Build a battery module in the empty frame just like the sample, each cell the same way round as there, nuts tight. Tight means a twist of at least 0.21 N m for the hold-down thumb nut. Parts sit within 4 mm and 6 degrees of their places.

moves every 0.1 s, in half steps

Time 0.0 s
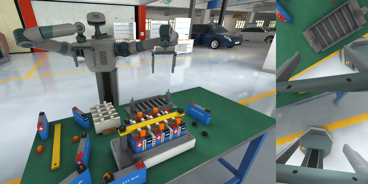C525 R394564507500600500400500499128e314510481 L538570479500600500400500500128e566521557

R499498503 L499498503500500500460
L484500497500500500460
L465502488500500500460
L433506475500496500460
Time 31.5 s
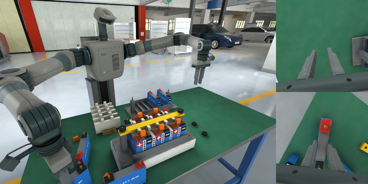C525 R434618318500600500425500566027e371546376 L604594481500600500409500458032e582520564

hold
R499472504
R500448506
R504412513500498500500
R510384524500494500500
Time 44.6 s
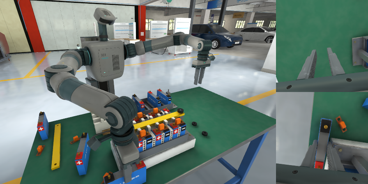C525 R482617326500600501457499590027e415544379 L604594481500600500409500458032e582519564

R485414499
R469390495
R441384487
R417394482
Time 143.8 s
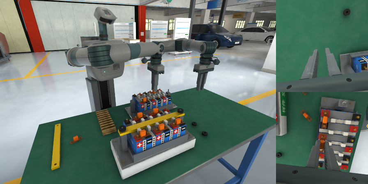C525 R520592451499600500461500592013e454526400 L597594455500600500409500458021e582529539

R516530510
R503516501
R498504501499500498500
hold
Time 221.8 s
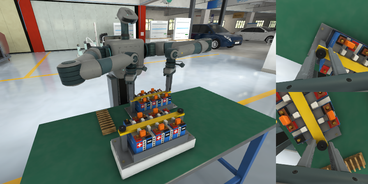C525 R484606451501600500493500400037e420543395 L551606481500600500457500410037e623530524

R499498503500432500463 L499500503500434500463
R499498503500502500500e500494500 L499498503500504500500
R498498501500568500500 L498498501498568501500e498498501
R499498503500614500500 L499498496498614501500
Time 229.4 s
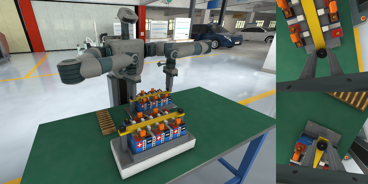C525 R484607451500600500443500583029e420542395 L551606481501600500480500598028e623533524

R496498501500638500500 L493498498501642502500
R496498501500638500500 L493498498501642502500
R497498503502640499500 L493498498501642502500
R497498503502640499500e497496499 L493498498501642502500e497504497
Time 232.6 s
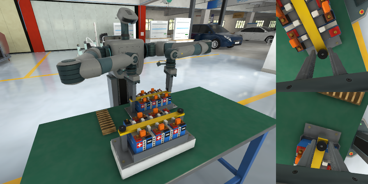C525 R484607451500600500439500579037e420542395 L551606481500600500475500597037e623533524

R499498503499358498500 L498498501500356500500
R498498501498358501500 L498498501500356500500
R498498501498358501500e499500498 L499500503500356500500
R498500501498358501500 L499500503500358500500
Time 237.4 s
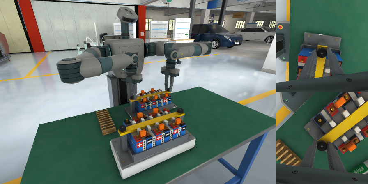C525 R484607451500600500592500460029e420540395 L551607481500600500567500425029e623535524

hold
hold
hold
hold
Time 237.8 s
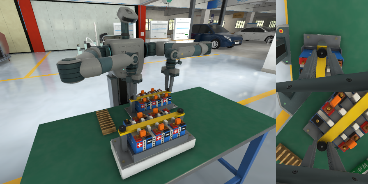C525 R484607451500600500587500451029e420540395 L551607481500600500559500419028e623535524

R496496501500504500510 L500496500499502498510
R496492501500504500509 L500492500499502498509
R496478501 L498478501
R498458501500498500500 L499458503500498500500
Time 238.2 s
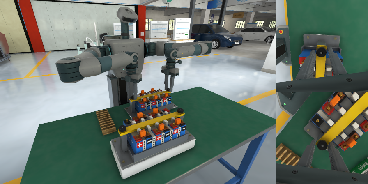C525 R483605451500600500586500450038e420539395 L551605481500600500559500419037e623534524

R491430497500484500500 L507430508500484500500
R480408490500466500500 L519406513500464500500
R460398479500440500500 L538398526500438500500
R440400469500420500523 L553400535500418500523e517440587
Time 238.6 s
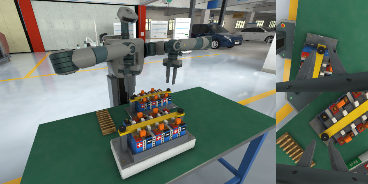C525 R480590448501600500596500471038e415531396 L555590483500600500576500435037e624526529

R430412464500412500500 L565414540500410500500e520452601
R427426462498416501500 L568426541500414500500e515464600
R440446469498438501500 L557446534500436500500
R455462477498460501500 L542462526502462499500
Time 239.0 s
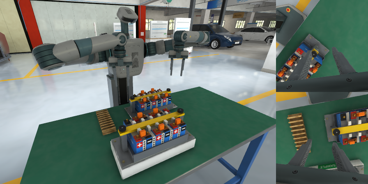C525 R468578442501600500599499515061e398526398 L566578490500600499597500476060e627519546

R472478486 L524478517502482499500
hold
hold
hold
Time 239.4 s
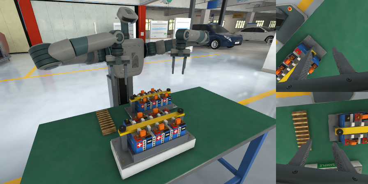C525 R466577440501600500598499520061e394526399 L568576491500600500598500481060e628518550

hold
hold
hold
hold
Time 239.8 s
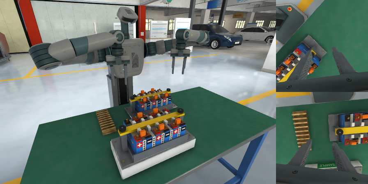C525 R466577441500600500598500520061e394525399 L568576491500600500598500480060e628518550

hold
hold
hold
hold
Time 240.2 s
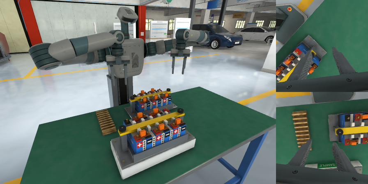C525 R466577441500600500598500520061e394525399 L568576491500600500598500480060e628518550

done
